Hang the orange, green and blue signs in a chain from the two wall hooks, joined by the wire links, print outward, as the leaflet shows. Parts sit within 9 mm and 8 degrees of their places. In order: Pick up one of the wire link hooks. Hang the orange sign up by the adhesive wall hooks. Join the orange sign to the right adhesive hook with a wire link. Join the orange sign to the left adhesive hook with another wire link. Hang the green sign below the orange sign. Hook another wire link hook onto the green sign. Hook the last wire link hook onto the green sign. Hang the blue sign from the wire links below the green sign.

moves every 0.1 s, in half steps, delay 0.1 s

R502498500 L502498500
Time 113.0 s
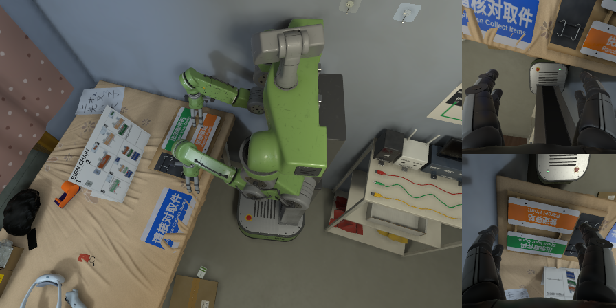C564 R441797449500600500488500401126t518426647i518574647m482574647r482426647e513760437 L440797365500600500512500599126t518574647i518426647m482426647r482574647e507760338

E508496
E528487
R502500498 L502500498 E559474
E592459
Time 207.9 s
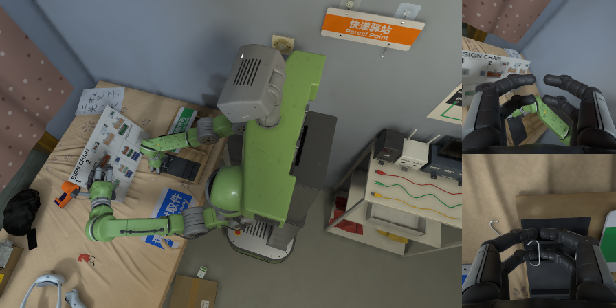C564 R380851401492600503535500594000t518492630i518508631m482508631r482492631e458763402 L362733350465525590560431542010t518514631i518487631m482487631r482514631e450757305

Rt500499500i500499499m500498499r500502499
Rt500500498i500498497m500497497r500503497
hold
Rt500503498i500495497m500494496r500506496
Rt500501500i500498499m500496498r500504498
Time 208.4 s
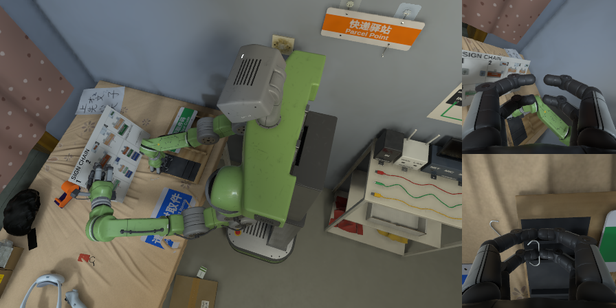C564 R380851401492600503535500594000t518493630i518506629m482507630r482493630e458763402 L362733350465525590560431542010t518514631i518487631m482487631r482514631e450757305

Ri500499500m500497499r500503499
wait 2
R503488501500498500500
R503478501
R504470501i500498499
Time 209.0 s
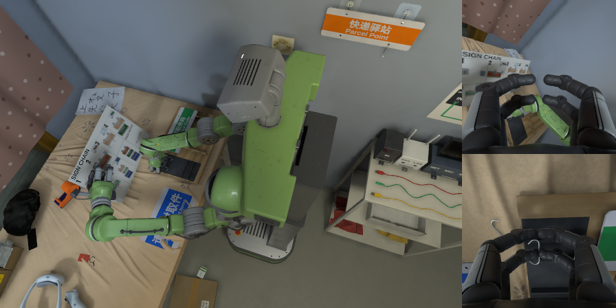C564 R379849401492600503534500594000t518492630i518506630m482506630r482494630e458763403 L362733350465525590560431542010t518514631i518487631m482487631r482514631e450757305

R504466501
R503454501
R503440501500502500500
R503430501498508501500
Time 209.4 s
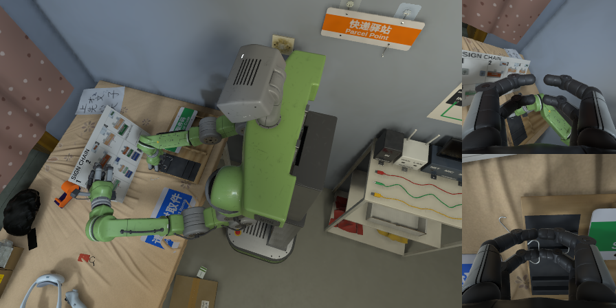C564 R380840401492600503534500594000t518492630i518506630m482506630r482494630e461763403 L362733350465525590560431542010t518514631i518487631m482487631r482514631e450757305

R502426499498516501500
R501430497497522503500
R501436497497524503500
R502442499495526504500r500501499
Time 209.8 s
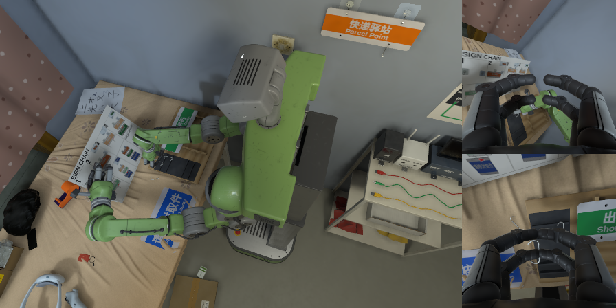C564 R380826401490599502547503588000t518492630i518506630m482506630r482494630e464761403 L362733350465525590560431542010t518514631i518487631m482487631r482514631e450757305

R501442497495526504500m500499499
R504446499497526503500 L504504499503504495500
R501444497497526503500 L505508496504508488500
R501448497495526504500m500500499r500500499 L506516492509514482500
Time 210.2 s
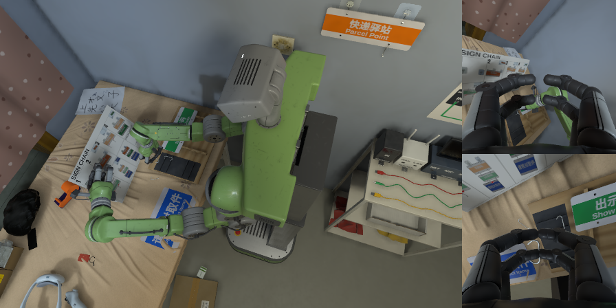C564 R379814400487599501563508577000t518492630i518506630m482506630r482494630e465759403 L363734349469524592558428539010t518514631i518487631m482487631r482514631e449757304

R501446497495526504500 L507520489511518477500
R502446499495526504500 L508524487513520475500
R501446497496526506500 L508524487512522473500
R501448497497526505500 L509526490512522473500
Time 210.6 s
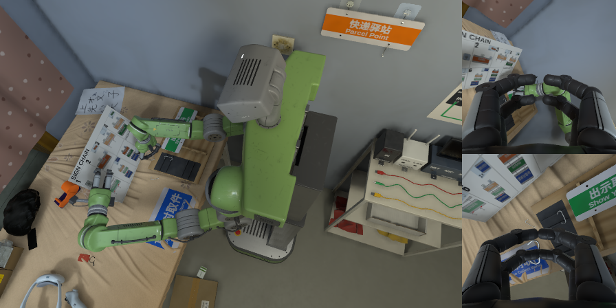C564 R379803399483599500576513564000t518492630i518506630m482506629r482494629e466757403 L364739347486520597548416524010t518514631i518487631m482487631r482514631e444754302

R503446497497526503500 L513528494512522473500
R501444497495526504500m500500499 L516536503512522473500
R501446497495526504500m500501500r500499500 L523546518512522473500
R504446499495526504500 L532558540509518476500
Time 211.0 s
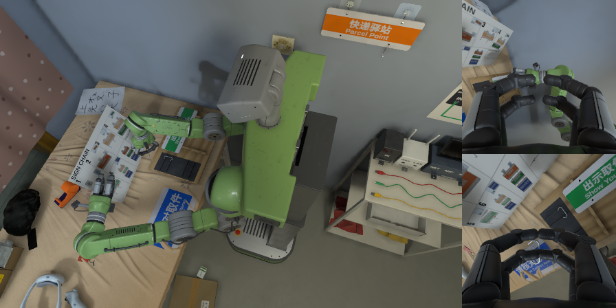C564 R379792398480598501586517548000t518492630i518506630m482506629r482494629e465754402 L367747347505512599533406509010t518514631i518487631m482487631r482514631e439753301

R504446499495526504500 L539564561507514483500
R504446499497526505500 L544564574505508490500
R501444497497526505500r500501500 L543558578
R503446497495526504500m500499499 L542554575
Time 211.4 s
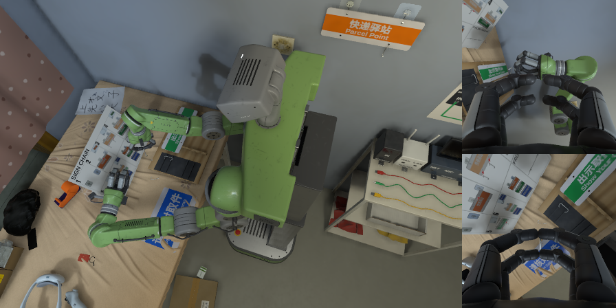C564 R379780398477597503593522530000t518492630i518506630m482507629r482493629e464750401 L375760361512507599525403504010t518514631i518487631m482487631r482514631e445760307

R503448497495524504500 L537548566
R502460499497518503500e495474497 L527536548e516516511
R500472500499512503500m500499500 L517524532e512516511
R502486499m500498500r500502499 L510510518
